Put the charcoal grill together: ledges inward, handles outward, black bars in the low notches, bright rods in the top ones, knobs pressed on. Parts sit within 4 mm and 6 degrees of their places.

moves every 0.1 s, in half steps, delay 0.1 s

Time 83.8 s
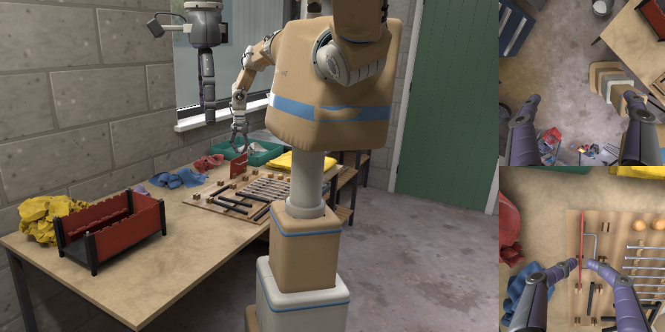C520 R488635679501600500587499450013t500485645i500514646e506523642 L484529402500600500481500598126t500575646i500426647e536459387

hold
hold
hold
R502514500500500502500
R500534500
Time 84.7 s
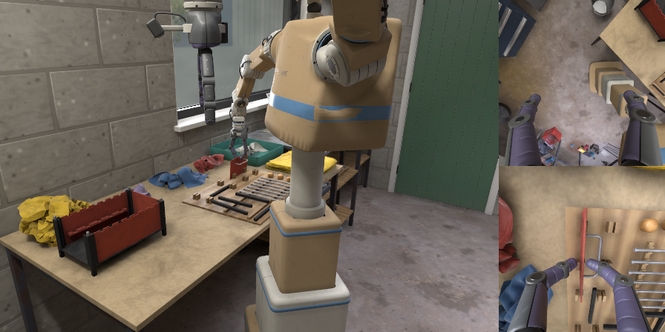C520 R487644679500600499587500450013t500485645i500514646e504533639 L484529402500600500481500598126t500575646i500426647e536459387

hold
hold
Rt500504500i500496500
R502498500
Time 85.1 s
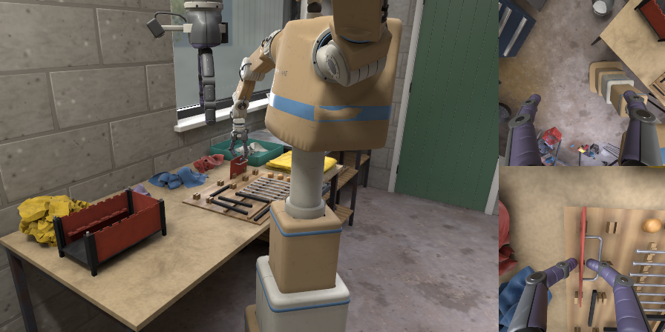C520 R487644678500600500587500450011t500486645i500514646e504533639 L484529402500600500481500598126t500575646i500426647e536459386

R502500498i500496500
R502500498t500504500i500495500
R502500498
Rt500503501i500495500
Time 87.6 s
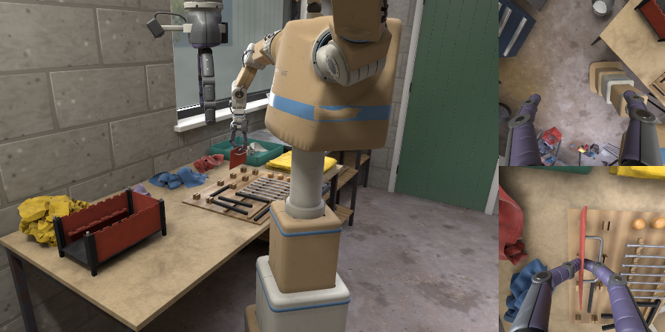C520 R487633678500600500587500450000t500494644i500506645e508520643 L484529402500600500481500598126t500575646i500426647e536459386

hold
hold
R502494498 B505503505
B512509515
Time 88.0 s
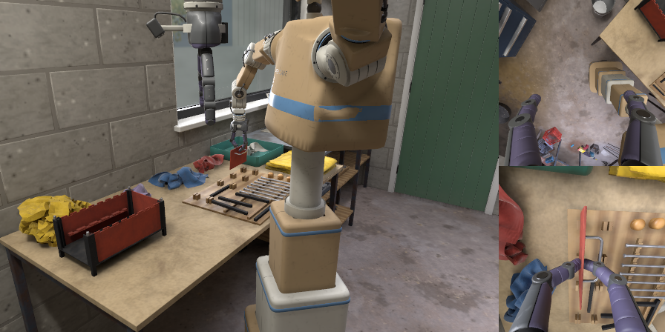C520 R487633678500600500587500450000t500494644i500506645e507520643 L484529402500600500481500598126t500575646i500426647e536459386

B521517526
B529523534
B536529542
B539532548
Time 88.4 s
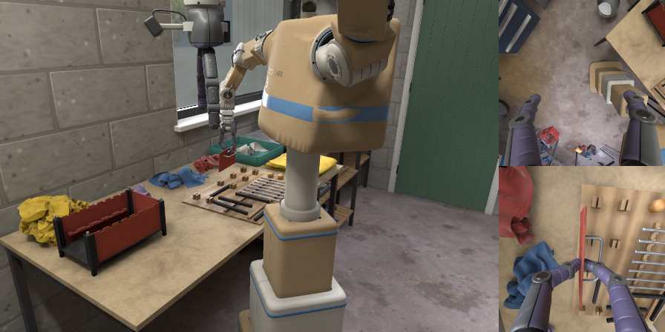C520 R466633664500600500590500457000t500494644i500506645e486519628 L485529388500600500473500596126t500575646i500426647e538459374

B543535552
B543535552
B542535551
B538532547
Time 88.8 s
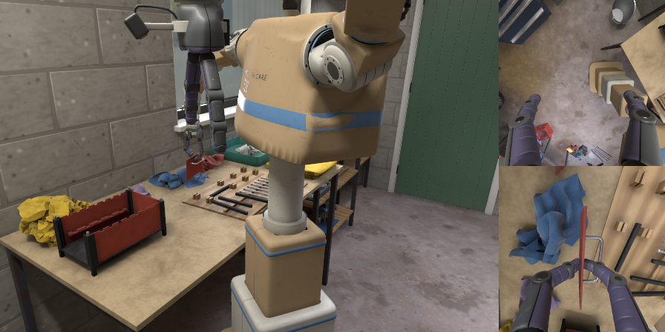C520 R429632633500600500596500471000t500494644i500506645e454520600 L488530362500600500459500591126t500575646i500426647e544459357

B533527540
B526520531
B518514522
B508507510
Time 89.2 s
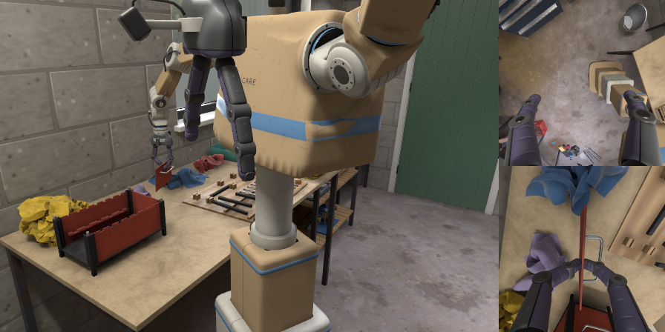C520 R406632606500600500598500482000t500494644i500506645e436520579 L494530344500600500450500586126t500575646i500426647e549459347

hold
hold
hold
hold
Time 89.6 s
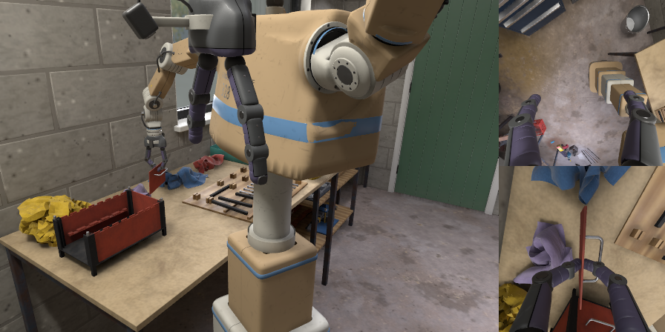C520 R405633605500600500598500482000t500494644i500506645e436520578 L495529344500600500449500586126t500575646i500426647e549459346

hold
hold
hold
hold
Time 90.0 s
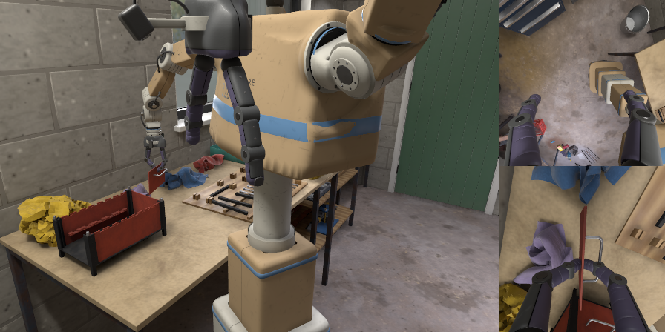C520 R404632604500600500598500482000t500494644i500506645e436520578 L494530343500600500449500586126t500575646i500426647e549459346

hold
hold
R500486492500504500500
R498478485500508500500
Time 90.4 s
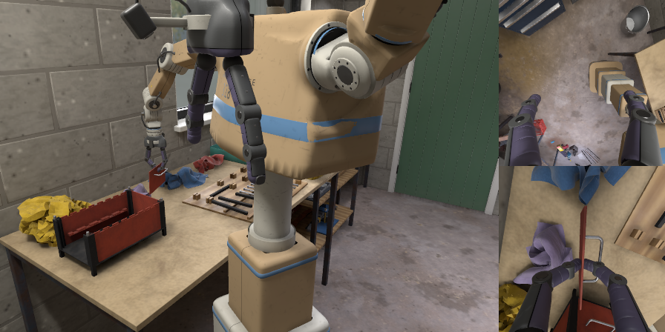C520 R405632604500600500598500482000t500494644i500506645e436519578 L495529343500600500449500586126t500575646i500426647e549459346

R497464474500516500500
R493450465501524498500
R489434449501534498500
R484424436501540498500
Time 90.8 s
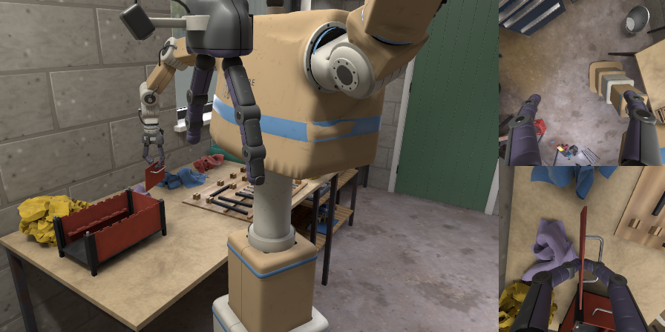C520 R403625599501600500595500469000t500494644i500506645e439513581 L495529343500600500449500586126t500575646i500426647e549459346

R481424424501546498500
R477428417501548498500
R475440408501550496500
R473454401501552496500
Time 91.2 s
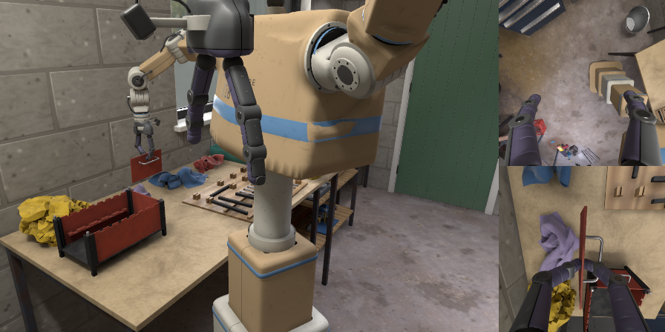C520 R398610583501600501580500440000t500494644i500506645e441509583 L495529343500600500449500586126t500575646i500426647e549459346

R471470393499552496500
R470482388499550498500
R470490388499550498500
R470492388499550498500
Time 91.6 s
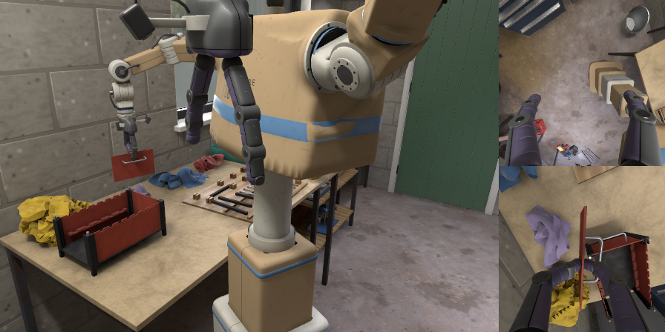C520 R391606561504600500553498415000t500494644i500506645e432513576 L495529343500600500449500586126t500575646i500426647e549459346

R469494386499550498500
R469494386499552498500
R470494388499550498500e440514430
R471494386499550498500e444502425
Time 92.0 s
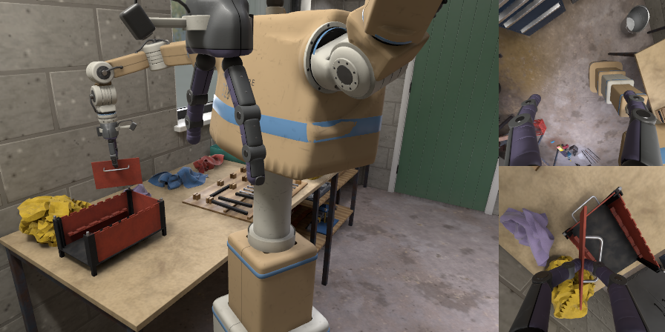C520 R384606538506600498520497402000t500494644i500506645e420518564 L495529343500600500449500586126t500575646i500426647e549459346

R469492386499550498500e444492416
R470492388499550498500e449490412
R470492388498550499500e454486409
R470492390498550499500e461490405
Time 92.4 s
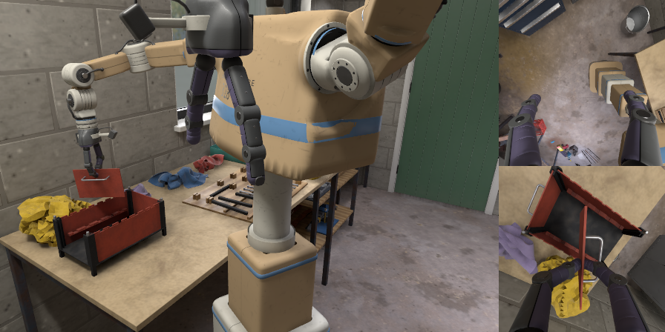C520 R377605514506600495484496401000t500494644i500506645e410516546 L495529343500600500449500586126t500575646i500426647e549459346

R473494401498546499500e471500409
R477498409496542499500e479508416
R483504425498534499500
R488506445498526501500
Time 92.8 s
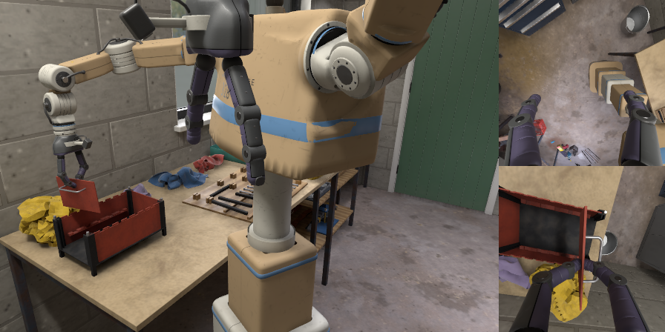C520 R371606494506599492454495411000t500494644i500506645e406517530 L495530343500600500449500586126t500575646i500426647e549459346

R493504465498516501500
R496502482499510502500
R500500494500504500500
hold
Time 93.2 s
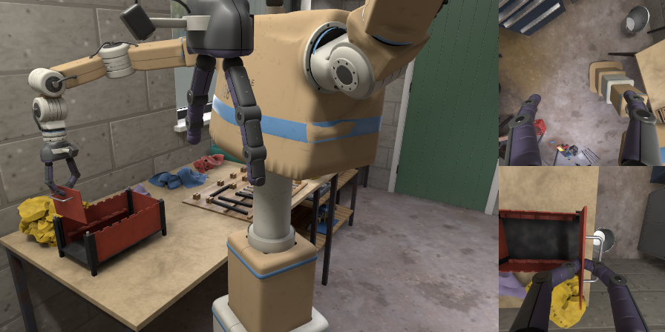C520 R369608487504600491444495417000t500494644i500506645e405518524 L495529343500600500449500586126t500575646i500426647e550459346

hold
hold
hold
hold
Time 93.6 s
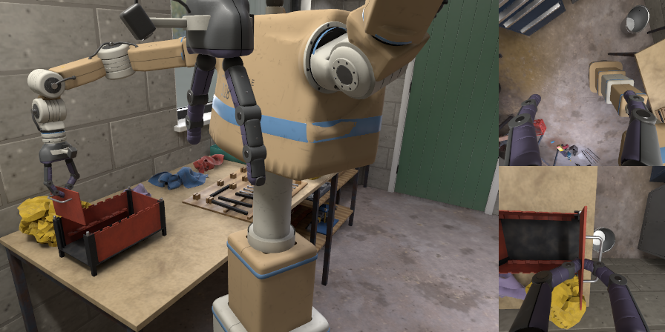C520 R369608487505599491444495417000t500494644i500506645e405518524 L495529343500600500449500586126t500575646i500426647e549459346

R505494503
hold
hold
hold
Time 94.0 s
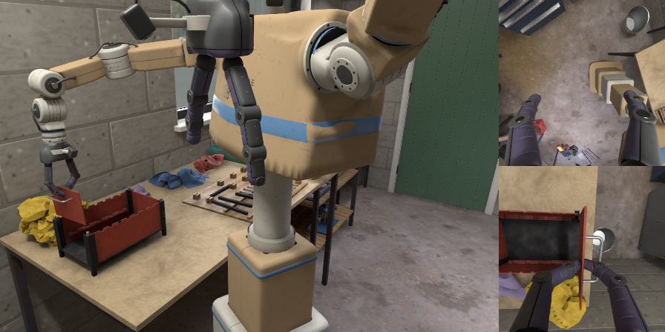C520 R369608487505599491444495417000t500494644i500506645e405518525 L495529343500600500449500586126t500575646i500426647e549459346

R504500501499500502500
R504506499501500504500
R504510499
R504510499499498502500
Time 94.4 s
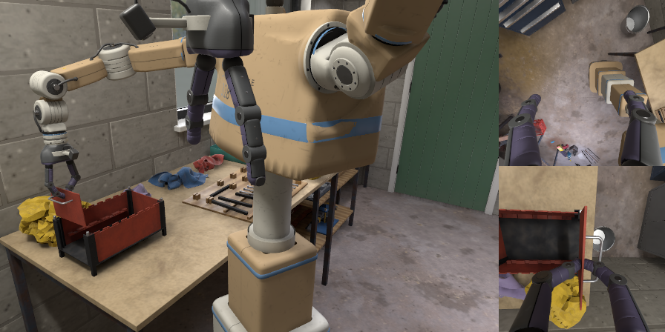C520 R369610487503600491444494417000t500494644i500506645e405519525 L495529343500600500449500586126t500575646i500426647e549459346

R504508501
R504506501
R504502501
hold
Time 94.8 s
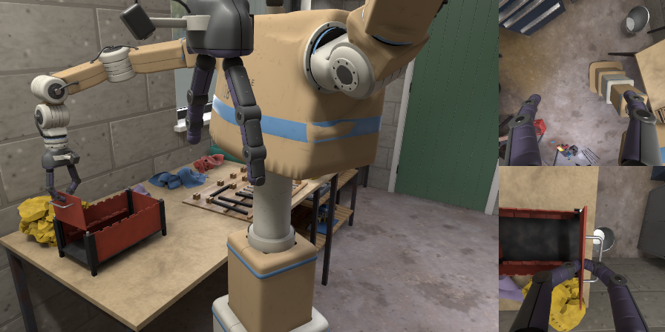C520 R369612487503600491445494417000t500494644i500506645e405521525 L495529343500600500449500586126t500575646i500426647e549459346

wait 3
R504492501
R503492503498502501500
R503496503
R504502501
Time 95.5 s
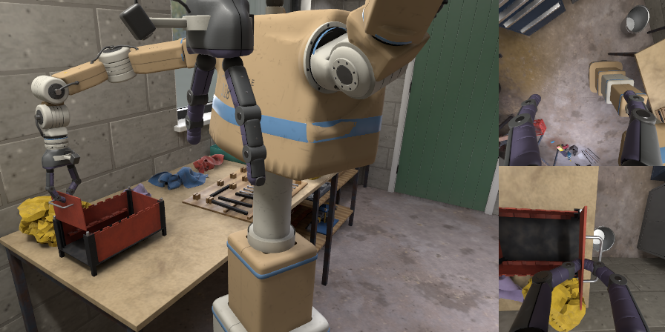C520 R369612487502599490444493417000t500494644i500506645e406521526 L495529343500600500449500586126t500575646i500426647e549459346

R502504499
R502502501
R504500501503500503500
R506500500505500505500
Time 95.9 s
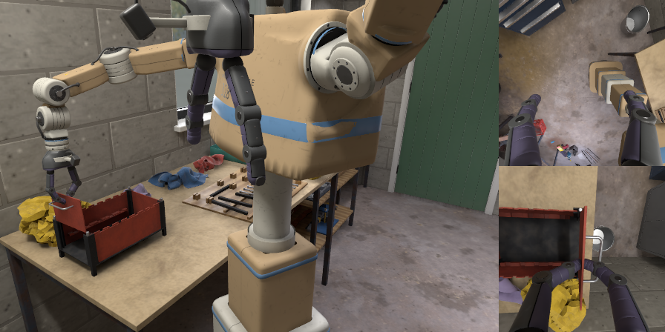C520 R369614487502599490444493417000t500494644i500506645e406522526 L495529343500600500449500586126t500575646i500426647e549459346

R509502498504500507500
R509502498502500507500
R509502498503500505500
R507502498
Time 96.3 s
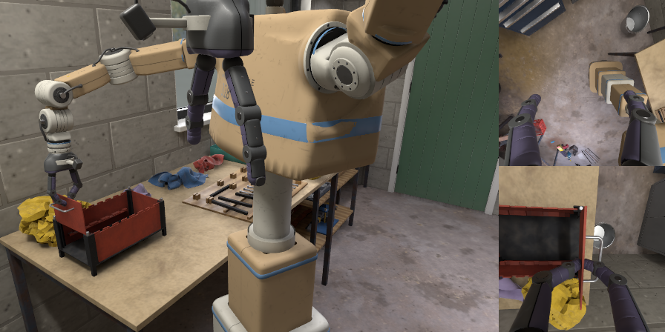C520 R370615487498600493445493417000t500494644i500506645e406523527 L495529343500600500449500586126t500575646i500426647e549459346

R504504499501500502500
R504504501
R504500501
hold
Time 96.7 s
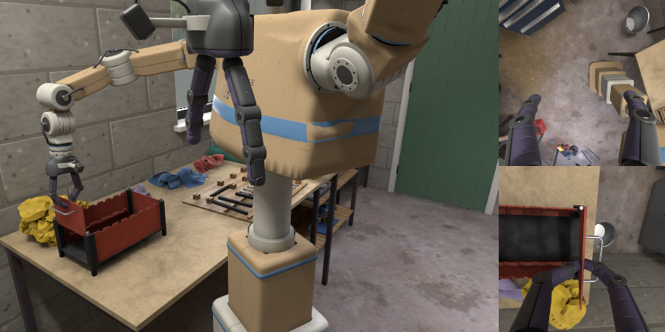C520 R370617487496600494445493417000t500494644i500506645e406523526 L495529343500600500449500586126t500575646i500426647e549459346

hold
R504500501
R504508501
R504512501
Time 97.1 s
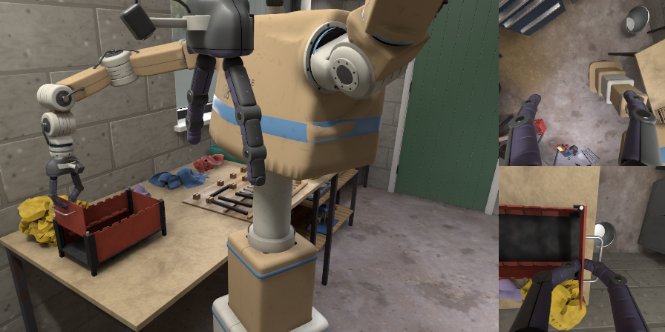C520 R370618487496600494445493417000t500494644i500506645e406524526 L495529343500600500449500586126t500575646i500426647e549459346

R504514501
R504514501
R504516501
R502516501
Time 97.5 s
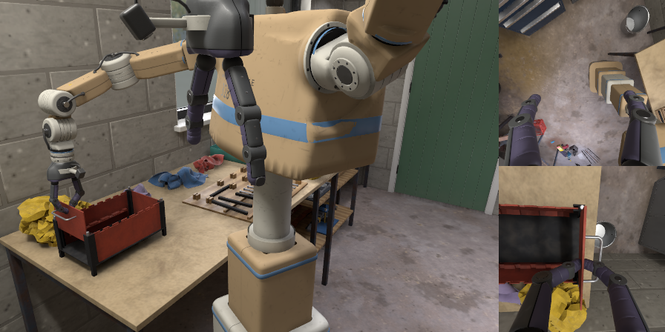C520 R370622487496600494445493417000t500494644i500506645e407527525 L495529343500600500449500586126t500575646i500426647e549459346

R502516501
R504518501
R504520501
R504522501
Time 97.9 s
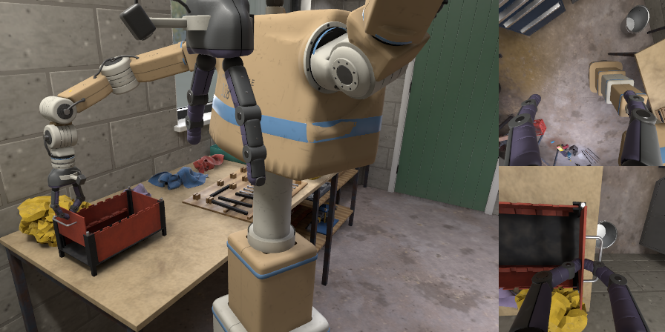C520 R370627487496600494445493417000t500494644i500506645e407529522 L495529343500600500449500586126t500575646i500426647e549459346

R504522501
R504520501
R502522501
R504522501
